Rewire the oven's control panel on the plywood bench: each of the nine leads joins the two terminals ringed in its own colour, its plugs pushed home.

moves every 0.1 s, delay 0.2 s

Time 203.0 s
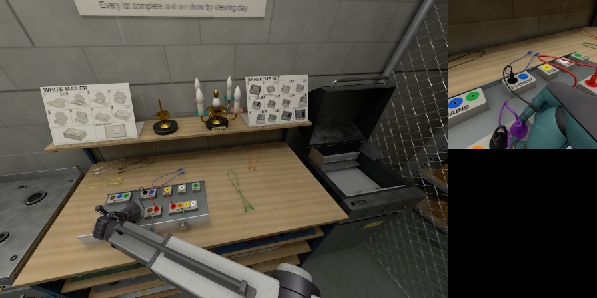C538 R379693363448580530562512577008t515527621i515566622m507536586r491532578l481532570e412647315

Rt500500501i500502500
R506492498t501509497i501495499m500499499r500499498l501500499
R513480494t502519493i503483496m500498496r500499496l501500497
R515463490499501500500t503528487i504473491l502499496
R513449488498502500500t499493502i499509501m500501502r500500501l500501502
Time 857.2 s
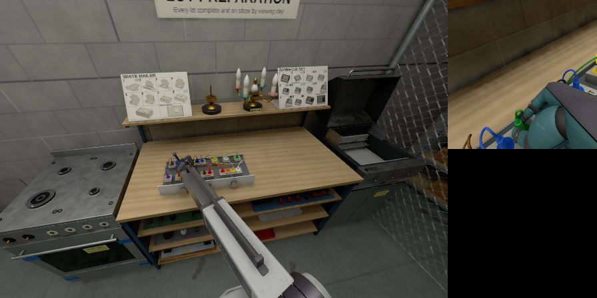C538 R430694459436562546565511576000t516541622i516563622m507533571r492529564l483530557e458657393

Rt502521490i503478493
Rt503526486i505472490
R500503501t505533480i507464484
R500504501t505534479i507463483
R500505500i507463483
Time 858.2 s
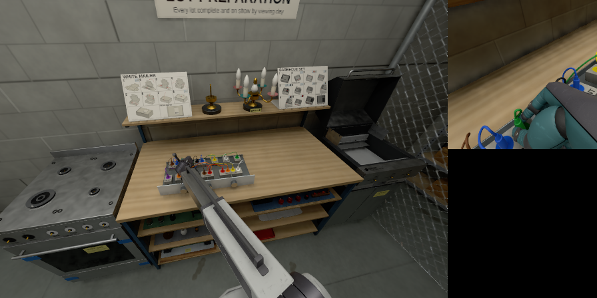C538 R430696459436562546565511576000t516542622i517562622m507533570r492529564l483530557e458659393

hold
hold
R500503501l500500501
Rt503524486i504472489m500500503r499500502l500500502
R500502501t501504496i501489497m500501510r499500507l500501508
R500501501t499490500i499502500m500502510r499502512l500500510
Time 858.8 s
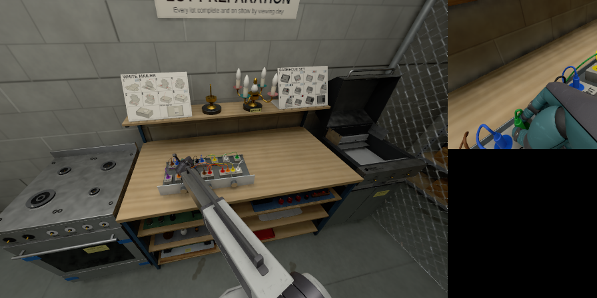C538 R430696459436562546565511576000t516542622i517562622m507533570r492529564l483530557e458659393

Rt499487500i498503500m500501507l500502511
Rt499487501i499504500m500501503r500502506
Rt500494501i499502500m500501506r500501503
Rl500501502
Rt500501500
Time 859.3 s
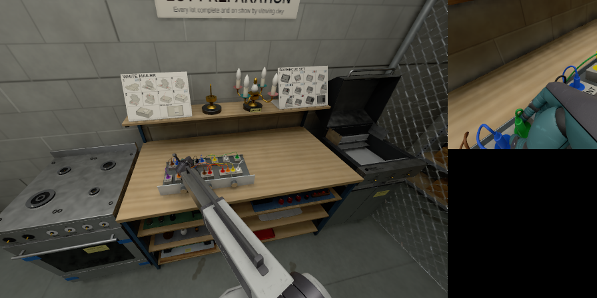C538 R430696459436562546565511576005t515529621i515565622m507534581r492531577l482532569e458659393

Rm499501503
Rt500501500
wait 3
Ri500499499
Ri500498499
Ri500496499
Ri500495499
Ri501494499
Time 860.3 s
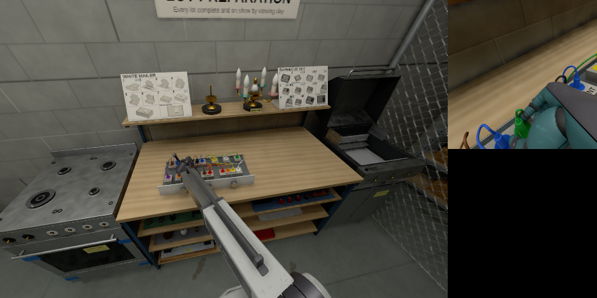C538 R430696459436562546565511576005t515530622i516564622m506536587r492532578l482532570e458659393

Ri501492499
Rt500496500i500496500
hold
hold
Ri500498500
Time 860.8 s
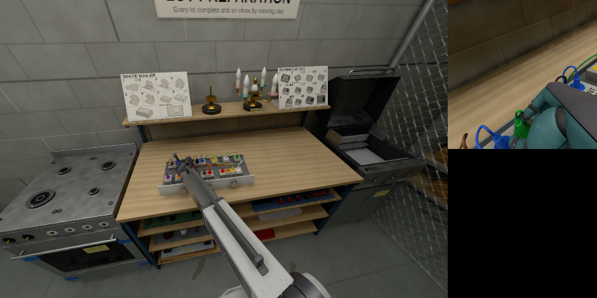C538 R430696459436562546565511575005t515528622i516562622m506536587r492532578l482532570e458659393

Ri500499500
Ri500501500
Ri500501500
Ri500502500
R502499499i499503500
R504497498i499504500
R506493497i499504501
R508490496
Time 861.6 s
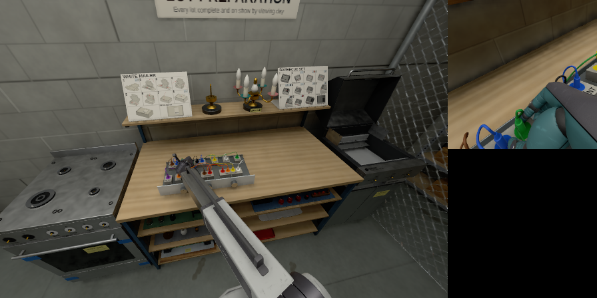C538 R430696459436562546565511576009t515526622i515565622m506536587r492532578l482532570e459659392

R510486495
R510482494
R509480495
R508480496
R506485497
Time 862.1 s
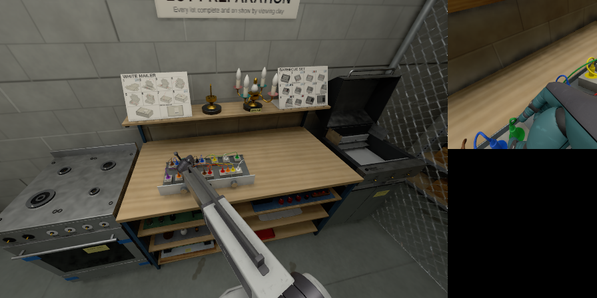C538 R434690456436562546565511576011t515526622i515569623m506536587r492532578l482532570e462653390

R503493499
hold
R501500501
hold
R501491500t500499500i500501500
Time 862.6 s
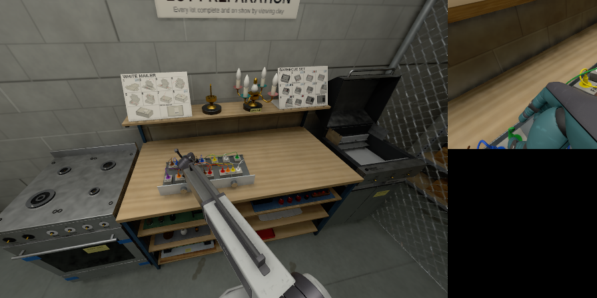C538 R436684455436562546565511576011t515526622i515569623m506536587r492532578l482532570e464648388

R501476501
R503459497
R507445491
R511439482500501500500
R516441473
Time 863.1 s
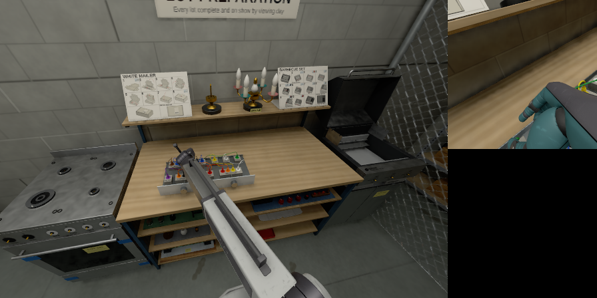C538 R437668453436562546565511576012t515525622i515570623m506536587r492532578l482532570e465634386

R519446466
R522449461
R522454461
R520461464
R516470470
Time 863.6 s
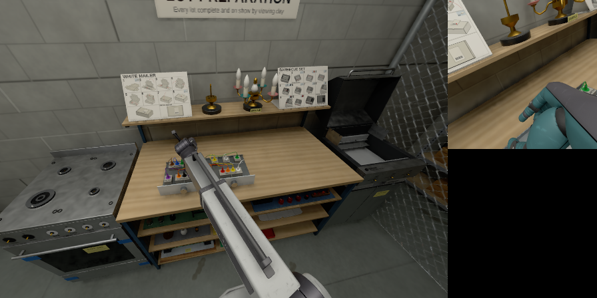C538 R447639434437562546565511575012t515525622i515570623m506536587r492532578l482532570e475610368

R512479477
R508488486
R504495495
hold
hold
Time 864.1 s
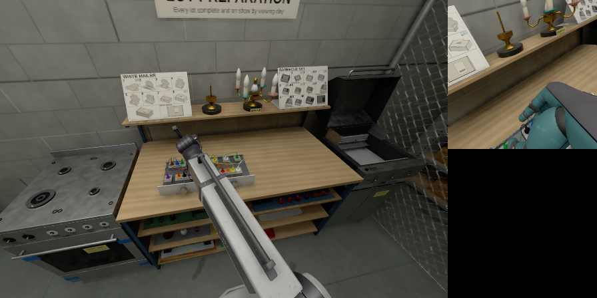C538 R452629424437562546565511575012t515525622i515570623m506536587r492532578l482532570e480602357

hold
hold
hold
hold
hold
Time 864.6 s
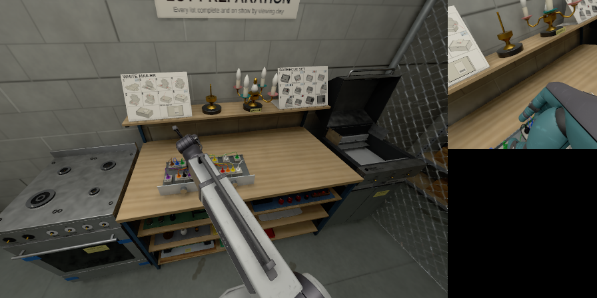C538 R452629424436562546565511575012t515525622i515570623m506536587r492532578l482532570e480602357

hold
hold
hold
hold
hold
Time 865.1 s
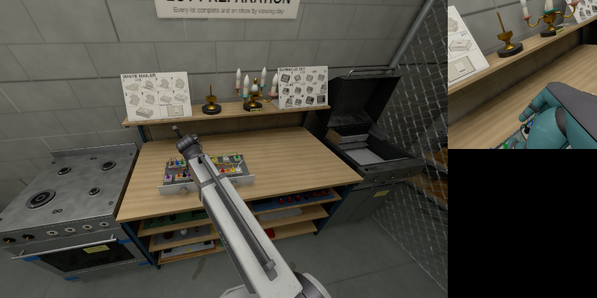C538 R452629424436562546565511575012t515525622i515570623m506536587r492532578l482532570e480602357

done
